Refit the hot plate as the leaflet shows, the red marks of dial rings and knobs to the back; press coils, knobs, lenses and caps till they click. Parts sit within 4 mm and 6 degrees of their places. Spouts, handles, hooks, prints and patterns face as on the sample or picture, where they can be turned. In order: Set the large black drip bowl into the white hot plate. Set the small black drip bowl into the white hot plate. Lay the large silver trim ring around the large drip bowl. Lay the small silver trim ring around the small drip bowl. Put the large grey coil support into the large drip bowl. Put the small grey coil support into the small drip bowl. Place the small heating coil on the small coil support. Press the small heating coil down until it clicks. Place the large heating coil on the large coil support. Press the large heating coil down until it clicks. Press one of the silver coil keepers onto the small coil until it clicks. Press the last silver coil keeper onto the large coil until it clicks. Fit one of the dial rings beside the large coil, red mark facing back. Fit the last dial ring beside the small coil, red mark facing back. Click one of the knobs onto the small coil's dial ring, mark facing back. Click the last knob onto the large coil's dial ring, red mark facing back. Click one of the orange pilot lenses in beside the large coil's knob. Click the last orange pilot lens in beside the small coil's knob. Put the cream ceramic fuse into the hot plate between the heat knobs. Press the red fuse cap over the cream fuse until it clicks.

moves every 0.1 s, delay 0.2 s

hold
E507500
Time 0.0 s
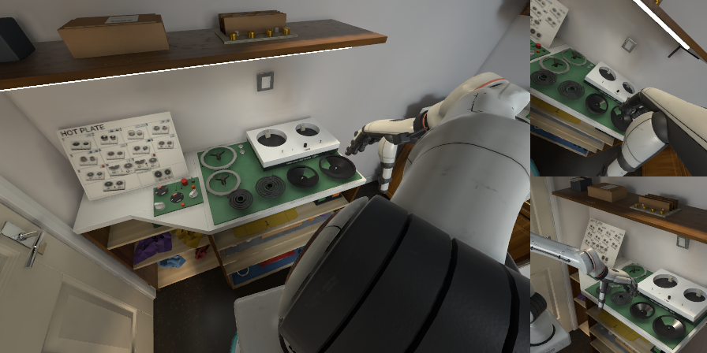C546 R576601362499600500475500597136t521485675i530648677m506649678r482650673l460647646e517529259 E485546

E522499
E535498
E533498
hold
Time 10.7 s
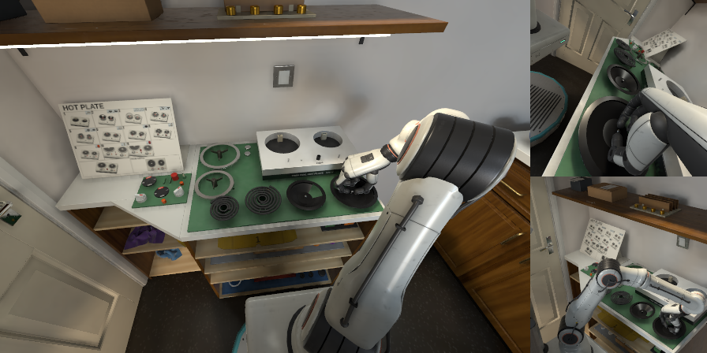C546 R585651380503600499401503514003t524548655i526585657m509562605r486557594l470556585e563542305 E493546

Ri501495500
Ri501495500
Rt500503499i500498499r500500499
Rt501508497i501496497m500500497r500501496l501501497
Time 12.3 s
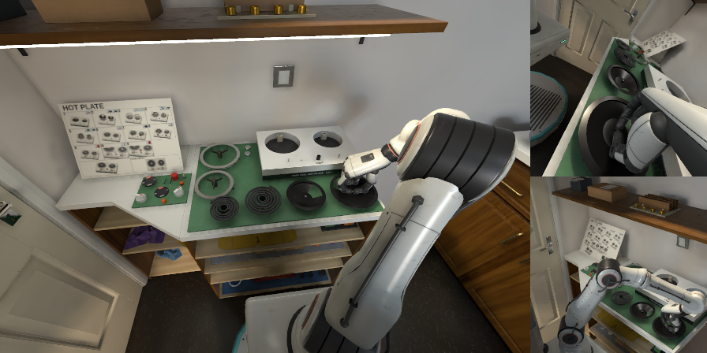C546 R585650380503600499401503514000t524554654i526577656m509562592r486559581l469559574e562541305 E493546

R496460502500502500500
R493459505500502500500
R489460509500503500500
R486462513499504500500
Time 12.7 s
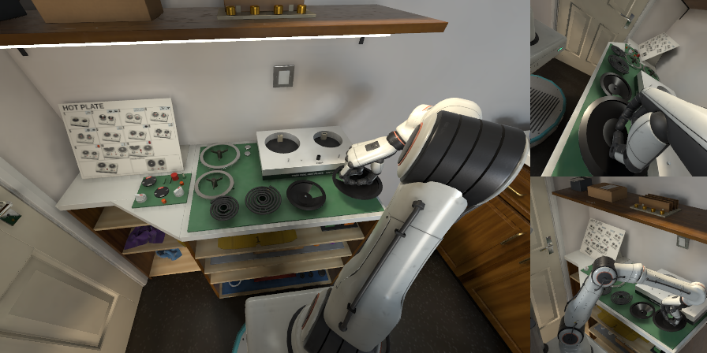C546 R584639381503600499401503516000t524554654i526577656m509564589r486560580l469559572e559539301 E493546

R480465518499506500500
R474470523500508500500
R469477528500509500500
R466483531500510500500
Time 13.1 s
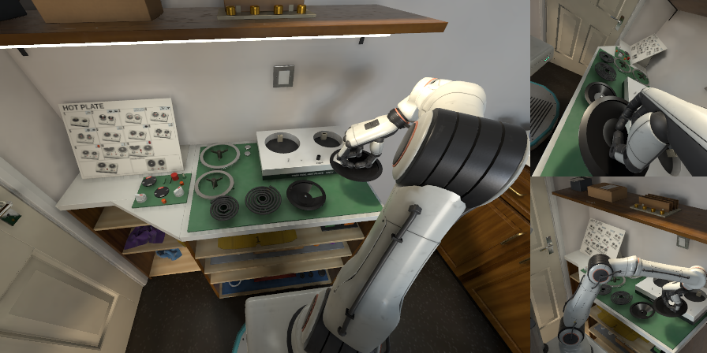C546 R579622386504600498402504521000t524554654i526577656m509564589r486561579l469560572e555537299 E493546

R463491534501511500500
R463496535502512500500
R462500535502512500500
R463502535502512500500
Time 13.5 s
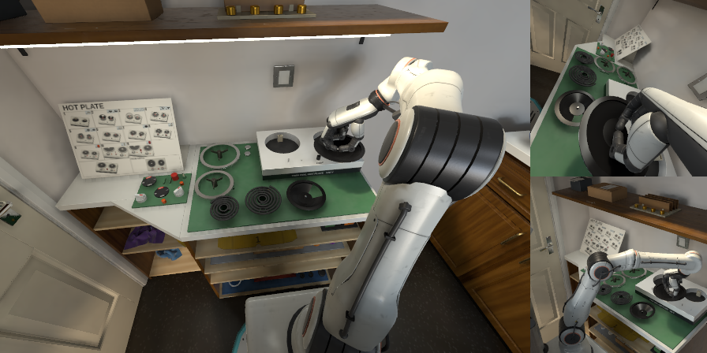C546 R564613400504600496407505536000t524554654i526577656m509564589r486561579l469560572e551537302 E493546

R463502534502512500500
R462501535502512500500
R462501535502511500500
R463502535502511501500
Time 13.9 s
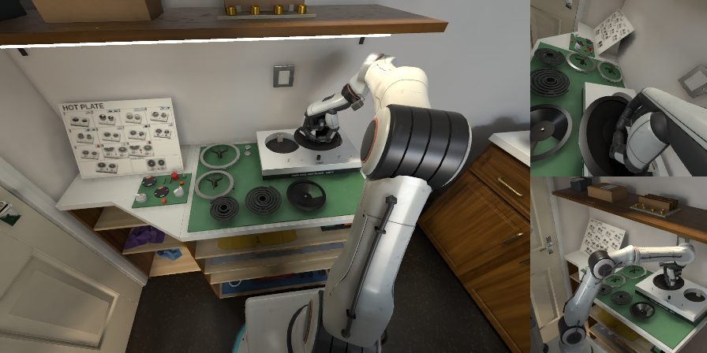C546 R548614416504600495415506552000t524554654i526577656m509564589r486561579l469560572e547539307 E493546

R464504534502512500500
R465507533502511500500
R470516528503509500500
R478525521503507500500
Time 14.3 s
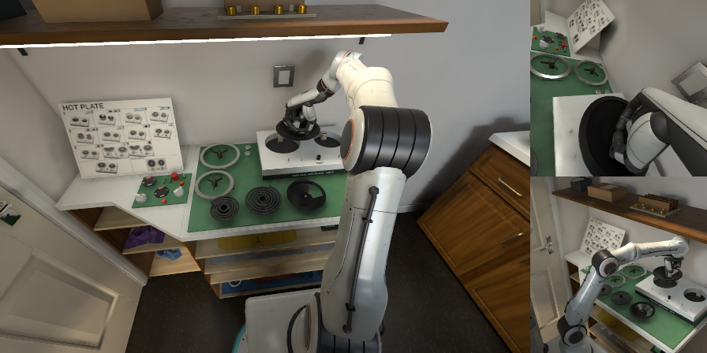C546 R532615431503600494425506566000t524554654i526577656m509564589r486561579l469560572e543542315 E493546

R486530512502505501500
R494530506
R499525502502501500500
R501516500
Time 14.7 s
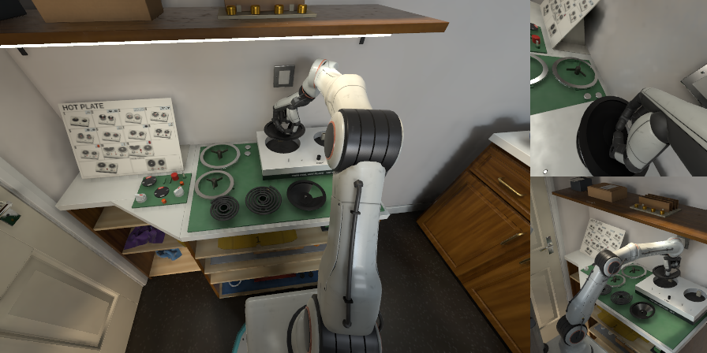C546 R522624441503600494433506574000t524554654i526577656m509564589r486561579l469560572e539546321 E493546

R500507499
hold
R501499499
hold
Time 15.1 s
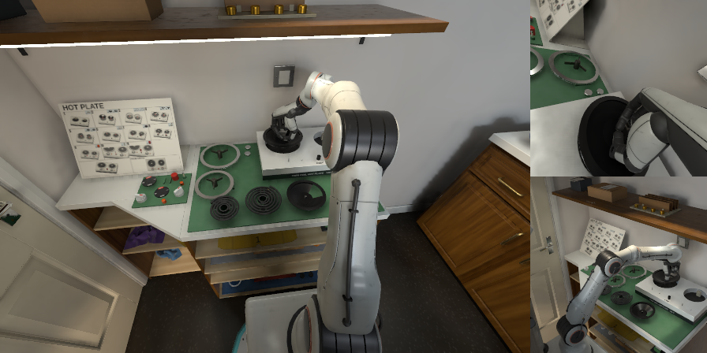C546 R521632442502600495433505574000t524554654i526577656m509564589r486561579l469560572e539547322 E493546

hold
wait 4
R500503498500499502500
R500507497500498503500
R501512498500498502500
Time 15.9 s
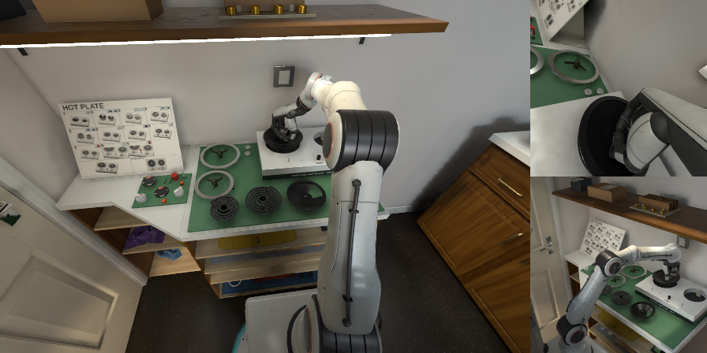C546 R521632442503600496433505574000t524554654i526577656m509564589r486561579l469560572e539547321 E493546

R500513499
R500513499
R500511499
R500506499
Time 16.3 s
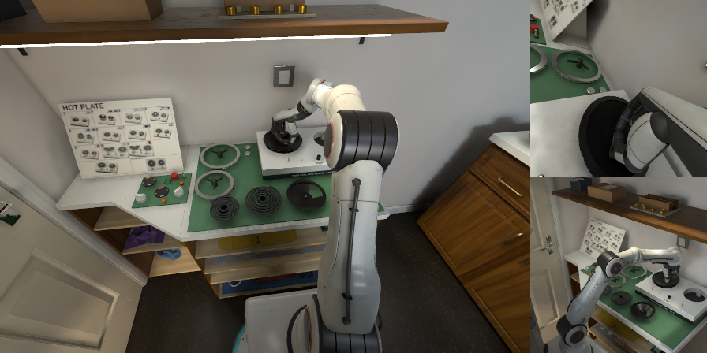C546 R521637441500600496432503573000t524554654i526577656m509564589r486561579l469560572e540548323 E493546

hold
hold
Rt501507497i501492496
Rt500502499i500497499
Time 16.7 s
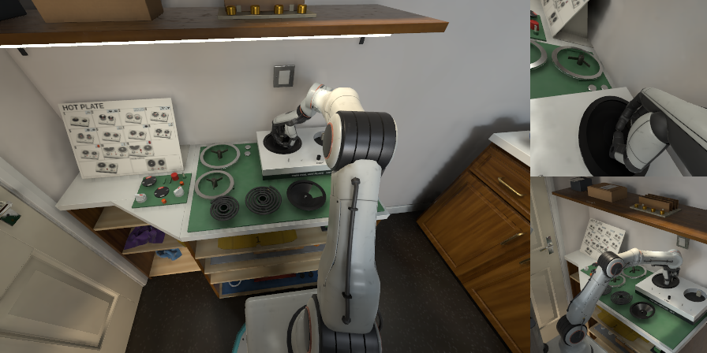C546 R521640441500600496432503573000t524554654i526577656m509564589r486561579l469560572e540549323 E493546

Rt500499500i500501500
Rt500499500
Rt500498500i500502500
Rt500498500i500502500
Rt500495500i499506500m500499503r500499502l500499502
Ri499507500m500499508r500496504l500500504
Rt500498500i499507500m500499508r500497509l500498505
Rm500500509r500499506l501497508
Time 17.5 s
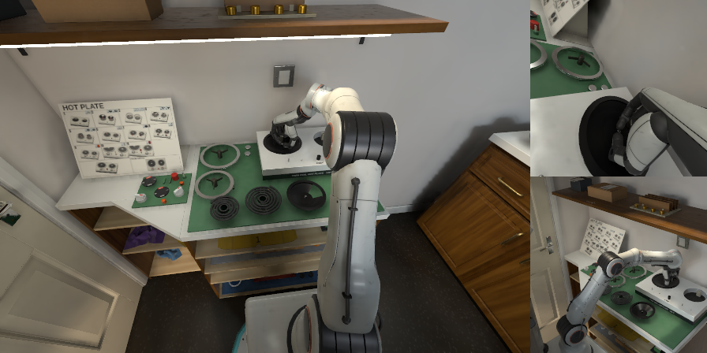C546 R521640441500600496432503573001t524550654i526581656m509564589r486560580l468560572e540549323 E493546

Rm499502505r500500504l501498505
Rm500500503r500500503
Ri500500501m500500503r500500503l501500502
Ri500499501r500500503
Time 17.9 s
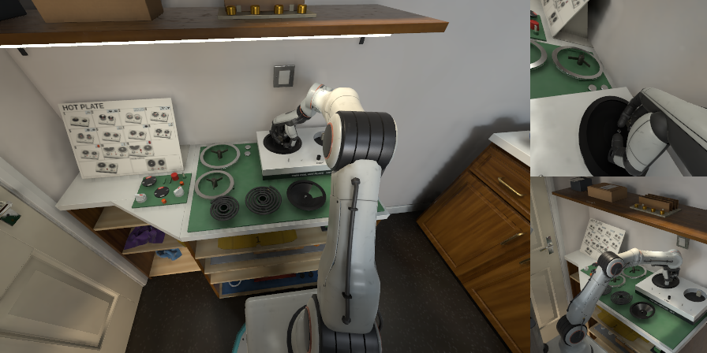C546 R521640441500600496432503573006t524548654i525587656m509563600r486557588l469557581e540549323 E493546

R501498499m500500503r500500503l500500502
R501492499i500498500m500499502r500500503l500499502
R501484499
R500475499m500499502l501499501
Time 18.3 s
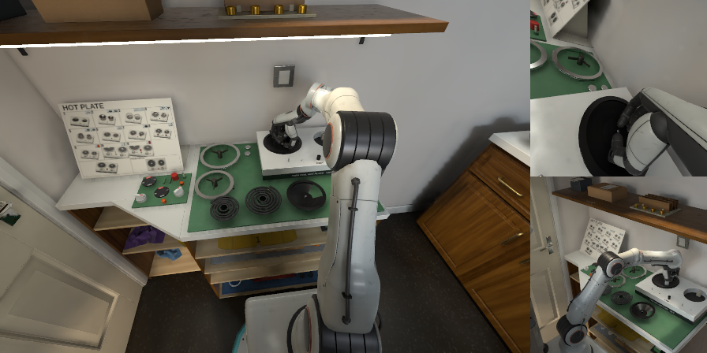C546 R521640441500600496432503573006t524548654i525587657m509563603r486557591l469557583e540549323 E493546

R500471499
R500475499
R500482499
R500491499
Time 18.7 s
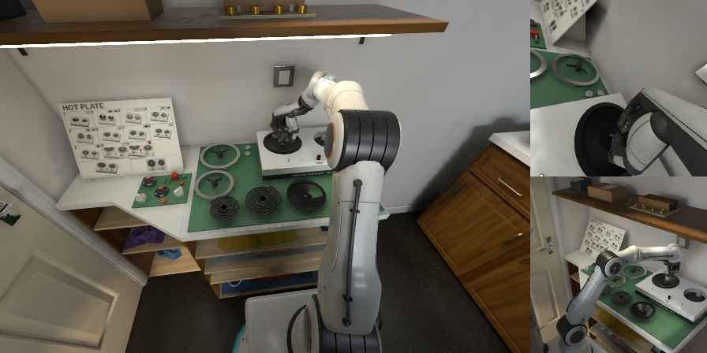C546 R521629441500600496432503573004t524548654i525586657m509562605r486557594l470555584e540547321 E493546

hold
hold
hold
hold
hold
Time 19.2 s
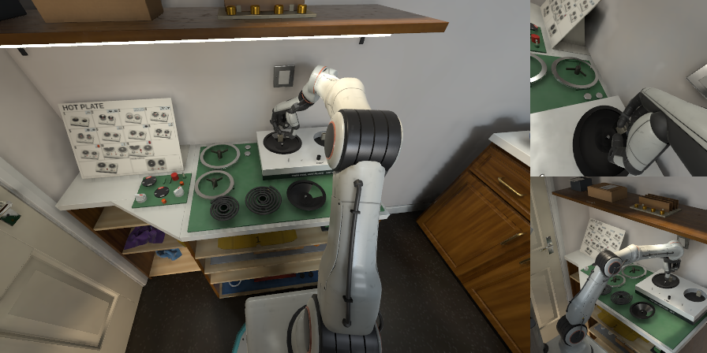C546 R521626441500600496432503573004t524548654i525586657m509562605r486557594l470555584e539547321 E493546

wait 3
R500491498
R501484496500502500500
R504482486501507500500
R507488475500511500500
R510495467500515499500
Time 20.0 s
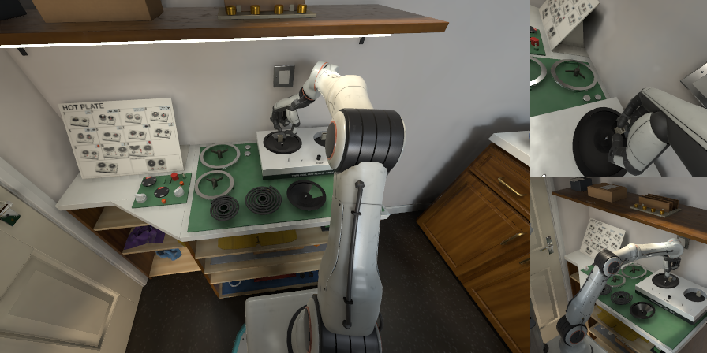C546 R521623441500600496432503574004t524548654i525586657m509562605r486557594l470555584e539546320 E493546

R511503463500518499500
R511506461499519499500
R511505461499518499500
R511506461499518499500
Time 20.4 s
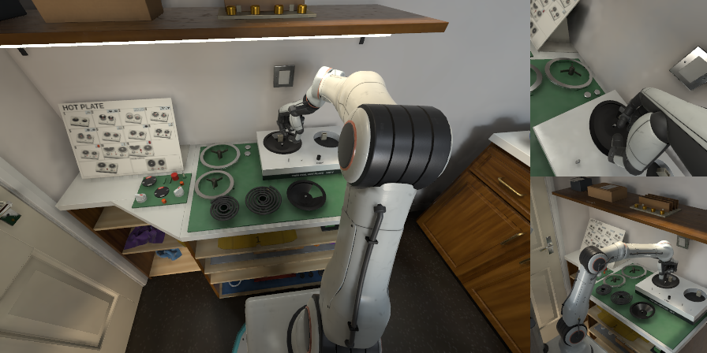C546 R525622426499600497453503588004t524548654i525586657m509562605r486557594l470555584e538536303 E493546

R510506460499519499500
R510506460499519498500
R511505462499518498500
R511506462499518499500
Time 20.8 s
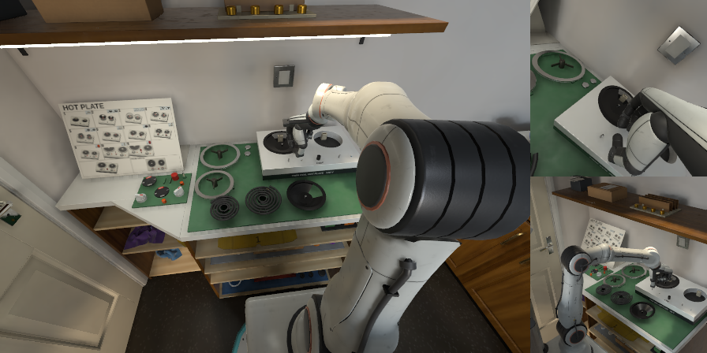C546 R530624409498600496481503598004t524548654i525586657m509562605r486557594l470555584e536529284 E493546

R511506461499518499500
R511506461498518499500
R511507462498519498500
R511509462498519498500
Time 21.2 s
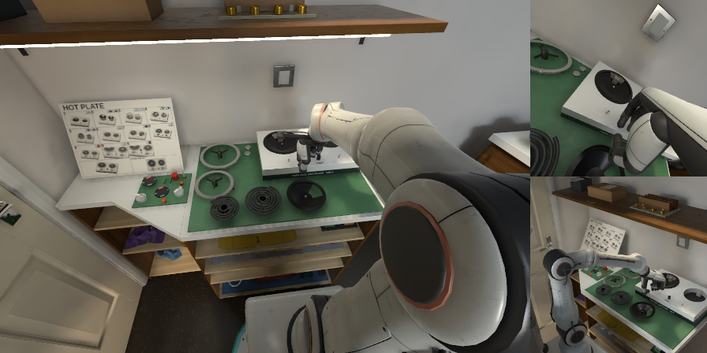C546 R534627395498600497505503600004t524548654i525586657m509562605r486557594l470555584e535528266 E493546

R511512464499517498500
R509521472499513499500
R505528482498509499500
R502526492
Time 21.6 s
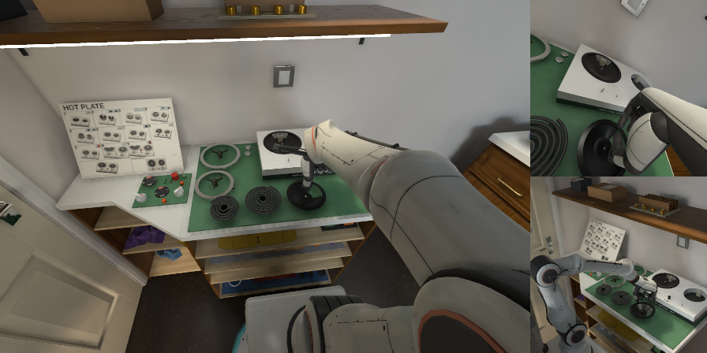C546 R538631379498600497532503595004t524548654i525586657m509562605r486557594l470555584e535529251 E493546

R501518498
R501508500
hold
hold
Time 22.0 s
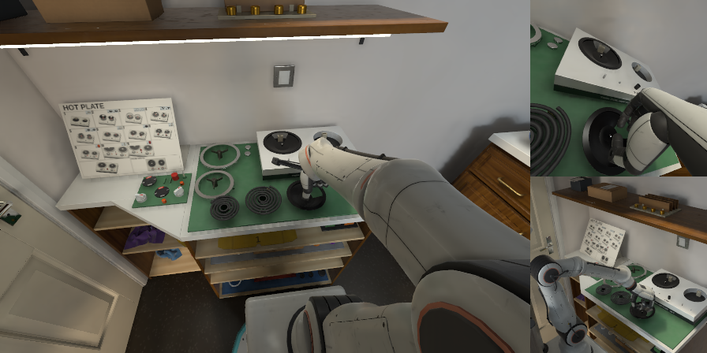C546 R540642374498600496540505592004t524548654i525586657m509562605r486557594l470555584e535529252 E493546

hold
hold
R501500500
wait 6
R500506500500501500500
R500513501500501501500
R500516501
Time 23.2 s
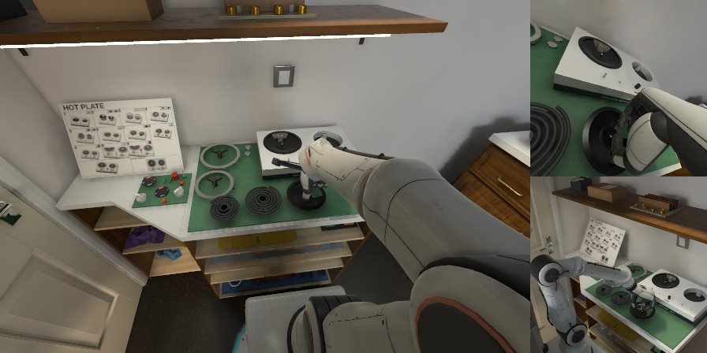C546 R540642374498600496539505592004t524548654i525586657m509562605r486557594l470555584e535529252 E493546

R501515500
R501514499
R500510499
R500506499
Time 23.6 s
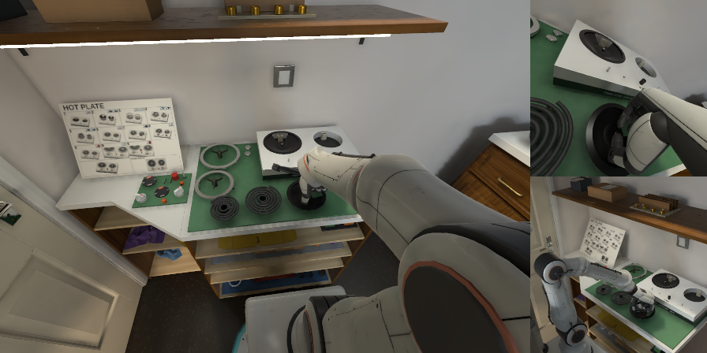C546 R540649374498600495540505591004t524548654i525586657m509562605r486557594l470555584e535528257 E493546

hold
hold
Rt500502500i500497500
Rt501504500i501495500
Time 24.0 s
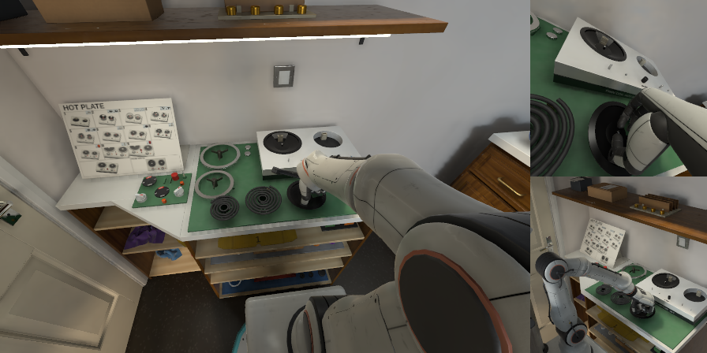C546 R540651374498600496540505591004t524548654i525585657m509562605r486557594l470555584e535528258 E493546

hold
Rt500504500i500495500
Rt500503500i500495500
Rt500503500i500495500
